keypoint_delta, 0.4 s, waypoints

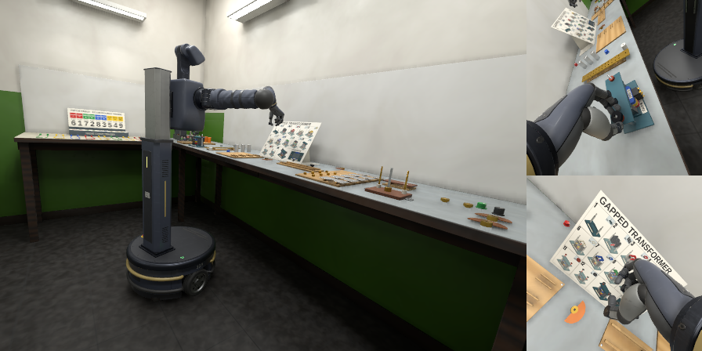R 71 -13 1589, 0 100 0, 68 0 73, 14, tips 18 26 106, 17 67 108, 7 43 74, -10 40 66, -22 39 59. L -593 96 2146, 1 100 -1, -81 1 59, 21, tips 14 -27 124, 24 -64 125, 6 -63 125, -10 -41 56, -22 -41 51. Base. Camera 1025, 2 19 98, 100 -8 0

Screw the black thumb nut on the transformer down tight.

R499499499503501504497501497i501499500m500500500r500500500l501500500 L499500499487500468510501536t501501500i500497500m500496500r500500501l500500501 B500500500
